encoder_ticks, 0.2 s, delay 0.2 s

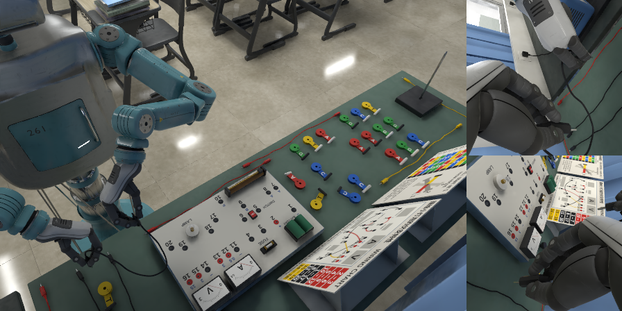R joints 45 23 -38 113 43 -82 -31, 500 -75 247, 44 -11 -89, 25 97 0, 4, tips 16 36 124, 24 58 125, 6 54 125. L joints 73 28 -53 106 62 -78 -22, 524 59 345, 45 10 -89, -21 98 0, 5, tips 16 -35 124, 24 -55 126, 7 -56 126. Torso joints 379. Base. Camera 963 14 1026, -52 38 -77, 59 81 1
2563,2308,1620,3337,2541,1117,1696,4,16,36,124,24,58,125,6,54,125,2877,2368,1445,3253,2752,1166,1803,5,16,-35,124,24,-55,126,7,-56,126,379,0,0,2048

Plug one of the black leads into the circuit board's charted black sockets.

2564,2308,1620,3337,2544,1114,1697,0,16,45,121,23,52,123,6,51,123,2739,2444,1414,3336,2650,1246,1837,0,18,-45,121,22,-49,124,6,-51,123,379,0,0,2048
